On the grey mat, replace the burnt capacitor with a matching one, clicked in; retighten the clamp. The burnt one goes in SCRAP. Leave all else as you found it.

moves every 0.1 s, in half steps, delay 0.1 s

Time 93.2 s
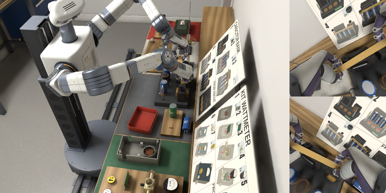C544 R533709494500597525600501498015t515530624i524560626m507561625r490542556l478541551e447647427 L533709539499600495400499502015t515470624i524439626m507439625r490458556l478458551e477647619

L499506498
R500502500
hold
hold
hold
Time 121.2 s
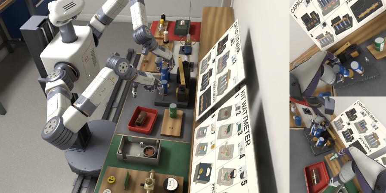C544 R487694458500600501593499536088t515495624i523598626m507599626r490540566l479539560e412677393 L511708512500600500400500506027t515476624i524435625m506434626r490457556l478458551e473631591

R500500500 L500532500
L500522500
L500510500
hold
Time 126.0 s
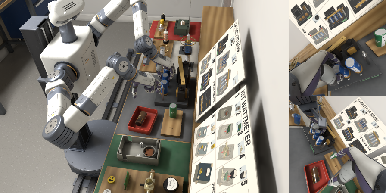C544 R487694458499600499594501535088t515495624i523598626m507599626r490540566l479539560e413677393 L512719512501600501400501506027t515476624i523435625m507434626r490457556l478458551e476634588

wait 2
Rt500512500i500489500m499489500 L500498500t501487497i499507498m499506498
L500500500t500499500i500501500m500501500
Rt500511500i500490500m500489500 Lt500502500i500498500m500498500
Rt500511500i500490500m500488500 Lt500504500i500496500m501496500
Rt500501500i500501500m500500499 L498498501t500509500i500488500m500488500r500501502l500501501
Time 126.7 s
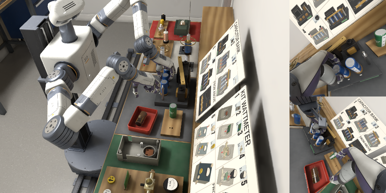C544 R487694458499600499593501535066t516507624i523587626m506588626r490540566l479539560e413677393 L512719512501600501400501506030t515478624i523434626m507433626r490457556l478458551e476634588

R503500501t500506500i500499500m500498499r500500499l500500499 L498494501m500489499r500503503l501502505
R516502513503504501500t500502500i500496500m500495500r499500500 L500478500t500503500i500493500m499493499r500502506l500501504
R536506529507508500500i500497500m500495500 L500460500m500499499r500501504l501502504
R562510550510514501500t500503500i500497500m500495500 L502432503m500501500l500501504e477474515
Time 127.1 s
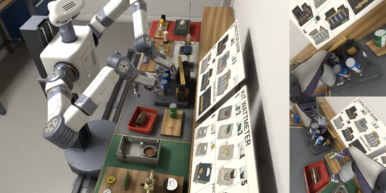C544 R488694458499600500594501535055t515513625i523583626m506583625r490540566l479539559e414677393 L512717512501600501400501506049t515486624i523422626m507421625r490460559l478460554e476634589

R584512567513520501500t500501500m500499500 L508416509t500499500m500501500r500499504l501501504e472472526
R599514578517524503500t500507499i500496499m500497499r501501499e598484551 L529424536498498501500e478484550
R604514582518526502500t500502500m500499500r501500500l501500501 L552450569497496502500r500500502e489504574
R607514586517526501500t500505500m500497500l501500500 L569476591494496502500r500500502l500500501e497520586
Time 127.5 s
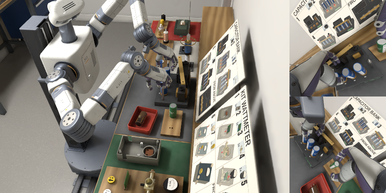C544 R503696471498600509597500523049t515515624i523580626m506578625r490540566l478539559e430675400 L514703515501600501400501506047t515484624i523423626m507422625r490459564l479461559e471630594

R607516585516526502500t499498500m500500501 L574492595494496502500r500501501e499530587
R599516578516526502500 L568504589494496502500e502532575
R587518567516522502500m500501500 L558510574494496502500r500501501e502530561
R559526545512516500500t500499500 L536520548e503524537
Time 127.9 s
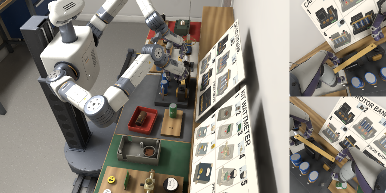C544 R524699488498598520600500505045t515517624i523577625m506577626r490540566l479539559e448673414 L528700532500600496400500503047t515484624i523423626m507422625r490460565l479461560e471634611

R529532522 L517526522e504516517
R509524503 L503520505
R502510499
hold
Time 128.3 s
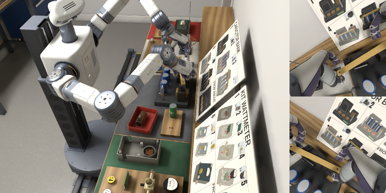C544 R532704494500597525600501498046t515516624i523577625m506577625r490540566l479539559e454676420 L533704539499600495400499502047t515484624i523423626m507422625r490460566l479461560e472638616

hold
hold
hold
hold
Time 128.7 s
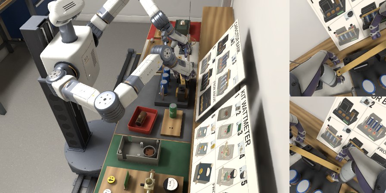C544 R532704495500597525600500498046t515516624i523577625m506577625r490540566l479539559e454676420 L533704539499600495400499502047t515484624i523423626m507422625r490460566l479461560e472638616

hold
R500510500t500505500i500496500m500495500 L500510500t500495500i500505500m500505500
R500520500 L500520500e512516504
R499526498t500505500i500496500m500495500 L499526498i500506500m500505500e516524506
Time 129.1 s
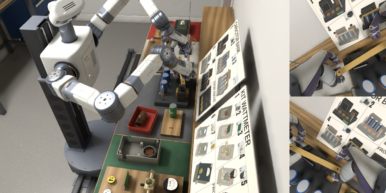C544 R532705494500597525600500498045t515517624i523577625m506576625r490540566l479539559e454676420 L533704539499600495400499502045t515484624i523423626m506423625r490460566l479461560e472638616

R502524499t500504500i500496500m500495500 L502526499t500496500i500506500m500505500e514524507
R500520500t500504500m500495500 L500520500t500496500i500506500m500505500e509516503
R500512500t500504500i500497500m500495500 L500512500i500506500m500505500
R500506500t500504500i500496500m500495500 L500504500t500496500i500506500m500505500
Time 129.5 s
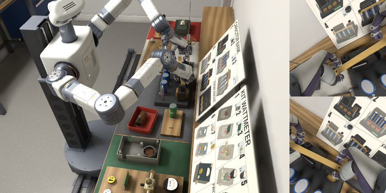C544 R532709494500597525600500498033t515523624i523571625m506569625r490540566l479539559e454678420 L533709539499600495400499502032t515478624i523431626m506430625r490460566l479461560e475643617

R500502500t500504500m500495500 L500502500t500496500i500506500m500505500
Rt500504500i500497500m500495500 Lt500496500i500506500m500505500
Rt500504500i500497500m500495500 Lt500496500i500506500m500505500
Rt500504500i500497500m500495500 Lt500496500i500506500m500505500
